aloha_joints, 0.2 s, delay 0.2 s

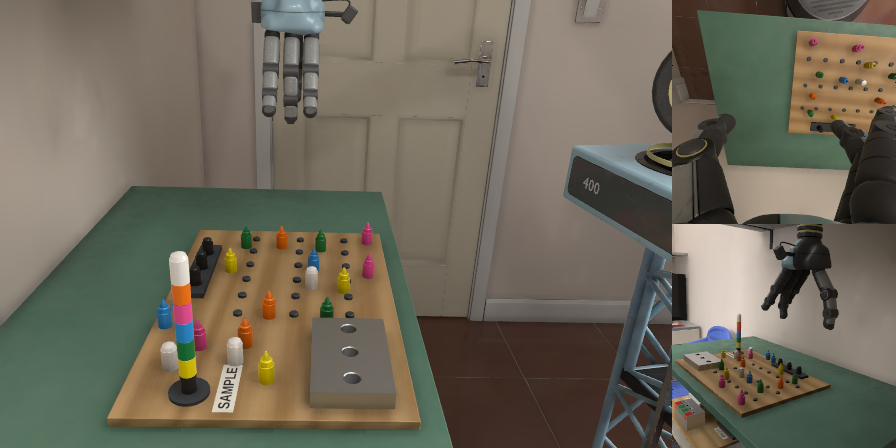R joints 58 23 26 108 -12 52 -106, 544 -363 242, 0 0 -100, 18 98 0, 132, tips 0 -79 176, 30 120 161, 0 76 179, -30 120 161. Torso joints 506. Camera 679 599 425, -20 -90 -39, -98 21 3
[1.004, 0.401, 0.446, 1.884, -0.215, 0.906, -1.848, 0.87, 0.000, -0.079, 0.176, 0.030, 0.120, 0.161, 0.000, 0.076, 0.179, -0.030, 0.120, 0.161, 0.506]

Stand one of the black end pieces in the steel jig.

[0.851, 0.463, 0.391, 1.853, -0.225, 0.866, -1.524, 0.70, 0.000, -0.068, 0.176, 0.030, 0.124, 0.157, 0.000, 0.059, 0.178, -0.030, 0.124, 0.157, 0.506]
